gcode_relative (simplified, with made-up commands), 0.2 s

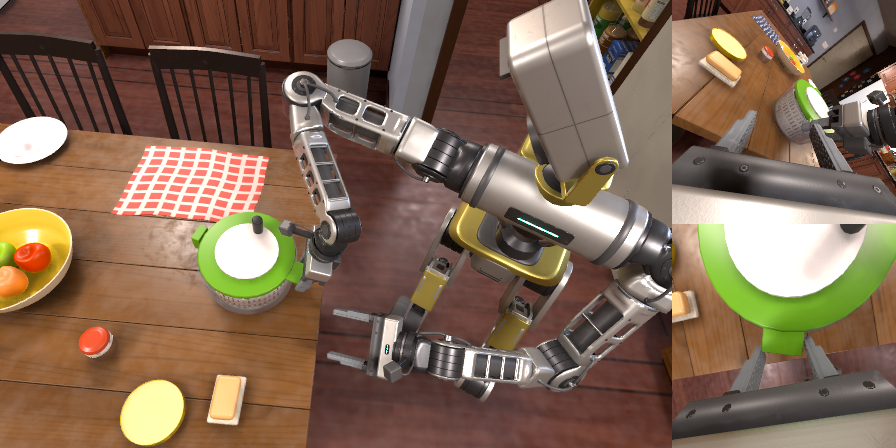R 323 -372 123, 16 -31 -94, -88 -47 1, 53. L 410 -232 154, 22 -94 -26, -76 -33 57, 75. Camera 680 -115 953, -51 -26 -82, -52 85 5

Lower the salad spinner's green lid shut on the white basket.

T1 G91 G1 X-1.3 Y-4.4 Z-0.8 A0.0 B0.0 C0.0 S39.9
